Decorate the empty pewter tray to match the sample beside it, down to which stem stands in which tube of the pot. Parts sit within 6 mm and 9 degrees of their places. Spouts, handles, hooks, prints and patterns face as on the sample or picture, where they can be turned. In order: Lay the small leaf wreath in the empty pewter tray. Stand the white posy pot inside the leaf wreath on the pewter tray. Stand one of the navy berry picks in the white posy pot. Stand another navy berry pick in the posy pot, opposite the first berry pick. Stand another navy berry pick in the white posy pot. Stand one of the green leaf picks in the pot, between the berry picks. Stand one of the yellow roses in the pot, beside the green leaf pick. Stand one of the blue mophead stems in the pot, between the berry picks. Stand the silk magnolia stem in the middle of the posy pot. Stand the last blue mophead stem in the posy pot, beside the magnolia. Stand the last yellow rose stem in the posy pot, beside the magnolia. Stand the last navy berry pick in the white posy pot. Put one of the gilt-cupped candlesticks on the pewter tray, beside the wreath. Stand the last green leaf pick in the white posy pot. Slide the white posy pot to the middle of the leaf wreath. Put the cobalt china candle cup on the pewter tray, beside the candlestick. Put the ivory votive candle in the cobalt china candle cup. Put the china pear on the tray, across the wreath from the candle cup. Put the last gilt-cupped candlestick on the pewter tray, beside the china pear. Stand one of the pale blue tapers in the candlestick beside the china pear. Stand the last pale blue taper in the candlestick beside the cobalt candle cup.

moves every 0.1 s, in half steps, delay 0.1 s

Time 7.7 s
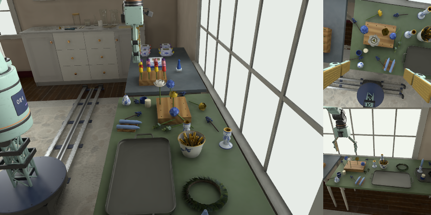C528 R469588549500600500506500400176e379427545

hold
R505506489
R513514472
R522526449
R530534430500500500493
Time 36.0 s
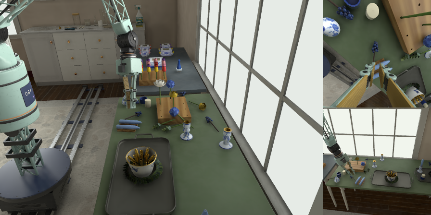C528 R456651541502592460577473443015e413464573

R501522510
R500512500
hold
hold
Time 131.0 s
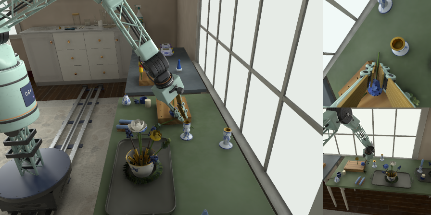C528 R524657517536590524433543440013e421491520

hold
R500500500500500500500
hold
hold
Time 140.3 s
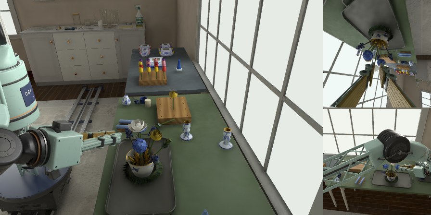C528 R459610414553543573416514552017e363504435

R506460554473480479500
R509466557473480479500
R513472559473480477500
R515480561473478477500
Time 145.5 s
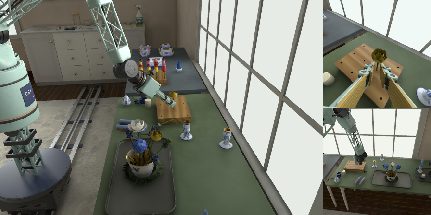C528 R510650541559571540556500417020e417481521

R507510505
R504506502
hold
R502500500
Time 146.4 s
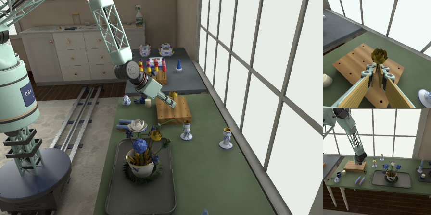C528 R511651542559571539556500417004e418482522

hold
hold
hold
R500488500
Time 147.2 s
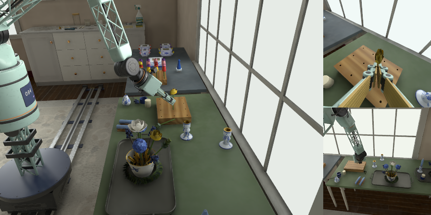C528 R511646542559571539555500417001e416478523

R500468500
R500468498
R498466496
R486464485
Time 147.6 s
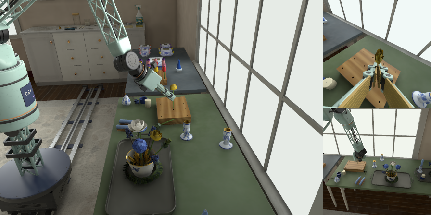C528 R511639542559571539555500417001e413472524

R474468469
R458474448500500500500
R444478434498498502500
R435480421493498507500
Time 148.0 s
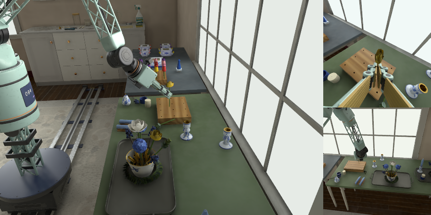C528 R502633532559571538555499417001e406466517

R430482415487500513500
R428484414484500516500
R428486412482500516500
R428488412483500514500
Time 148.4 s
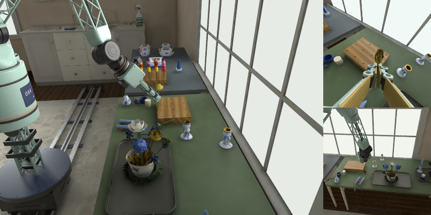C528 R488629514554578531555495417001e396457510

R429488409487500510500
R427492410491500505500
R429496409492500503500
R429496409496500498500
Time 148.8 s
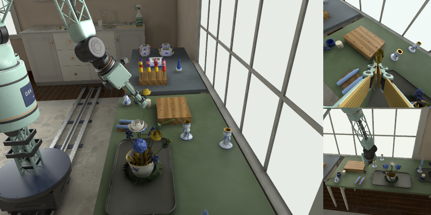C528 R473627495551582526556491417001e386451500

R429498409498500496500
R431500407501498492500
R435500407505498487500
R441502402508498483500
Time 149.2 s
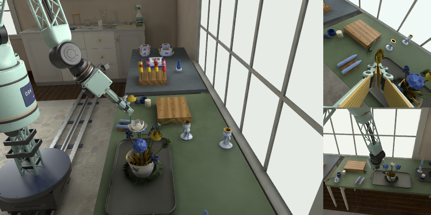C528 R458627476556579526556488418001e375452484

R452500399510498479500
R470498395513498474500
R490498394515498472500
R513498398515498470500
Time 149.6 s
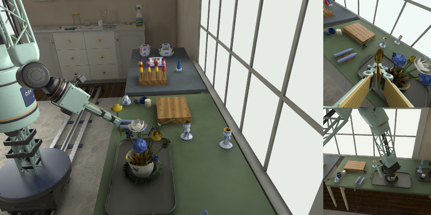C528 R451626455567566534555486418001e364463463

R533498404515498470500
R542502413513500474500
R544506427510502479500
R538512447504504485500
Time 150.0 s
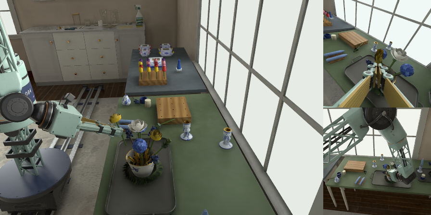C528 R458627436575551542556486418001e362480447

R530518466
R519516486
R508510497
hold
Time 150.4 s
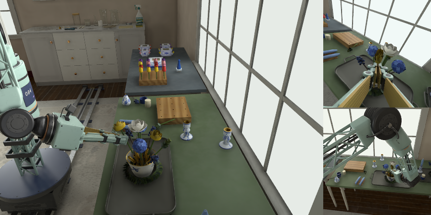C528 R462630432577548541554484417001e364486445

hold
hold
hold
R502500500
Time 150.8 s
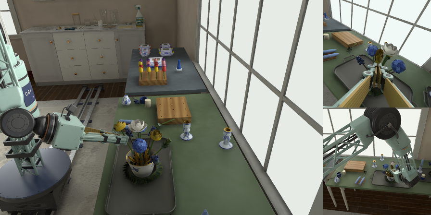C528 R462630432577549541553484417001e364486445

R504502500502500500500
R504504500
R504508500
R504508500500500498500
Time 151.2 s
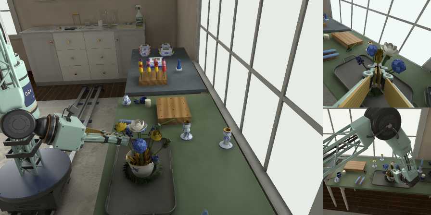C528 R463631432577548541554485417001e364487445

R504508500
R504506500
R502508500
R502508502
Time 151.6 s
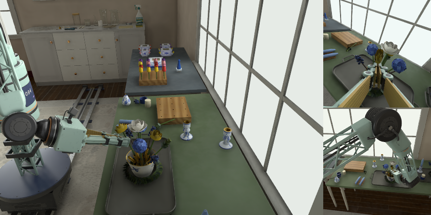C528 R464632432578548541554485417001e365489444

R502510502
R504510502
R504512500
R504512500
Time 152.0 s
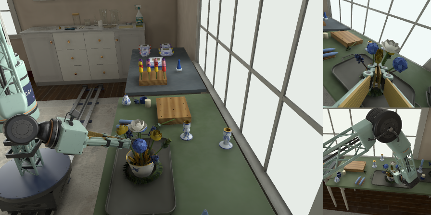C528 R464634432578548541554485417001e366491444

R504512500
R504512502
R502510502
R502510500
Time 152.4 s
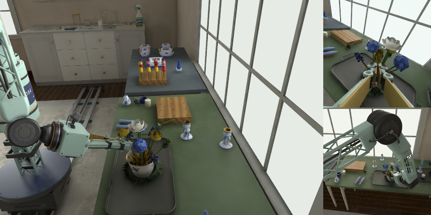C528 R465637432578548541553485417001e367493443

R504512500
R504512502
R504512502
R502510500
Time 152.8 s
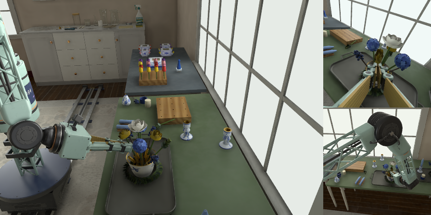C528 R466639432578548541553485417001e368495443

R502510500
R502508500500500500511
hold
hold
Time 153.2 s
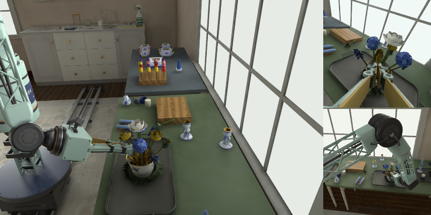C528 R466641432578548541554485417013e368497442

hold
hold
hold
hold
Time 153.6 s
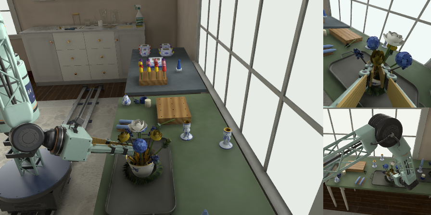C528 R466641432578548541553485417017e368496442

R492494497
R481488490
R468480483
R459476478
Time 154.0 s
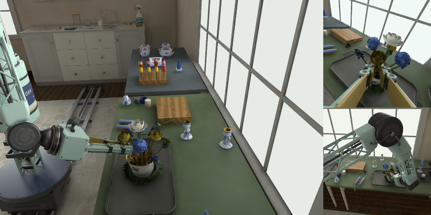C528 R463639430578548541553484417017e365494442

R446468472
R438460469
R443460478
R455464495502500502500
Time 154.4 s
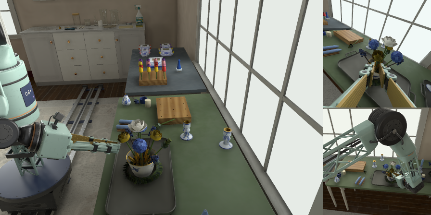C528 R451631425578548540553484416017e356487439

R464464524503500506500
R469458548503502510500
R474450571506504515500
R476450587511508523500
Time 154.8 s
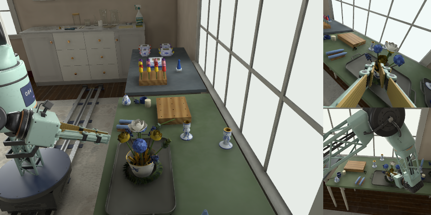C528 R444622433577551539551489414017e352474445

R483458597514510531500
R493472597514512535500
R503486596514514535500
R507492598514516535500
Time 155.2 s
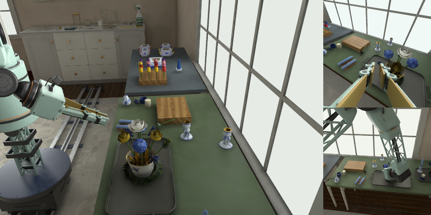C528 R442616453569563536541507409017e355455462

R511498597514518535500
R515502597512518533500
R515506597512520533500
R515508597510522531497
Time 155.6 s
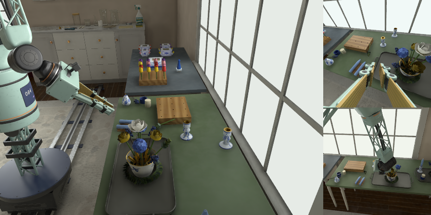C528 R444616473558575533523523406017e362445480

R517510597510522531500
R517512597510522531500
R521514596507524529500
R521514596507526527500
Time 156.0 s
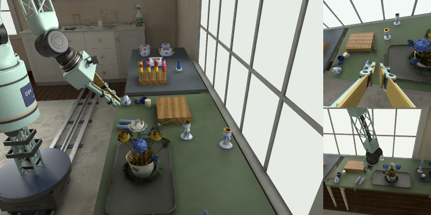C528 R448619493547584528500532405014e371440497

R521516596507528527500
R523518594505526528500
R520518590505526526500
R520518584502526522500
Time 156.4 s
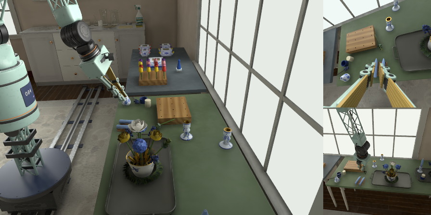C528 R452622513535591523475533409014e379438515

R515516579502524520500
R513514575502522518500
R512516569504522518500
R512516567502522516500
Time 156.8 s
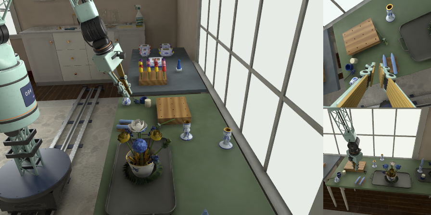C528 R455626528526595519456529415014e386439529

R512516567502522516500
R510516569502522514500
R510520569502524514500
R508520570500524514500
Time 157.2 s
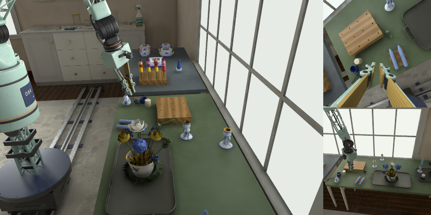C528 R457630543518597516440523424014e392441541

R508520572500524514500
R506522574500524514500
R505524576498526516500
R501530580498528516500
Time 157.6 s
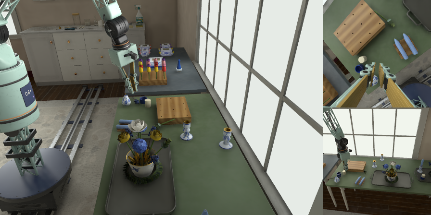C528 R459634558509599512425515435014e398445554

R498532585498530514500
R492540591498530514500
R487546598496530515500
R485550594497526510500
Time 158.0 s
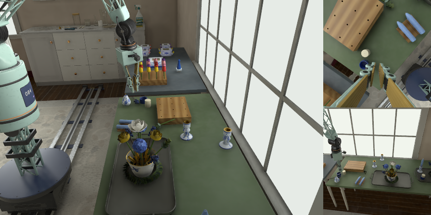C528 R457642577500600507412504453014e405452569

R486550586499518506500
R490544568500510504500
R493542547
R495530525502502500500
